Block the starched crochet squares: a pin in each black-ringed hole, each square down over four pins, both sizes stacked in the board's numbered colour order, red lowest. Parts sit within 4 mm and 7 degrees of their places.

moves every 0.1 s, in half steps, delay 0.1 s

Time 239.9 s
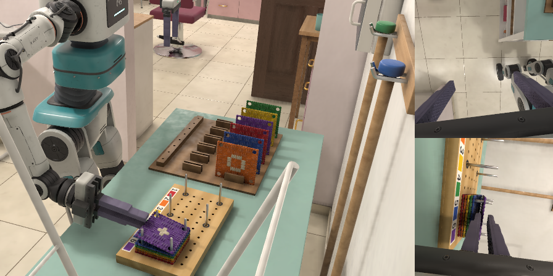C528 R473672464595515472514401494014e387592499 L471639713500600500483500401128e427586772

R490530515
R501534512
R503528508
hold
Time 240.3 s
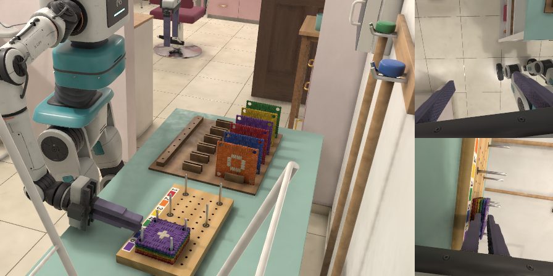C528 R471678467595515472514401495014e390595499 L472639713500600500483500401128e427586772

R500504502
hold
R502500500500500500486
hold
hold
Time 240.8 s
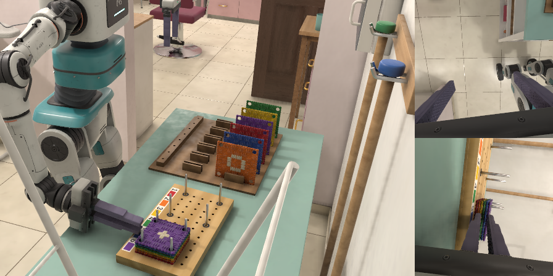C528 R471679468595515472514401495014e391596499 L471639713500600500483500401128e427586772

hold
hold
hold
R502500500
R510500497
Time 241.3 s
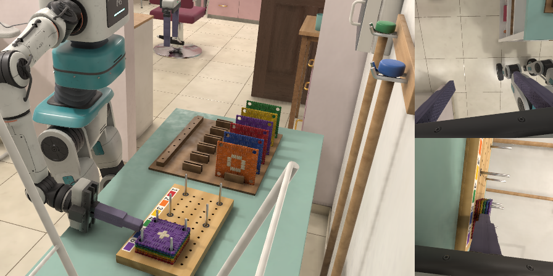C528 R471679468595515472514401495000e392596499 L471639713500600500483500401128e427586772

R515500494
R515500492
R511500495
hold
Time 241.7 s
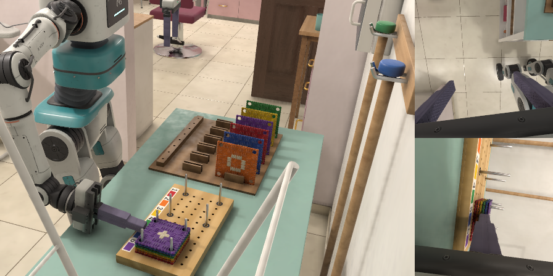C528 R473679466595515472514401495000e393597499 L472639713500600500483500401128e427586772

hold
hold
R483494506
R468488516502502500500
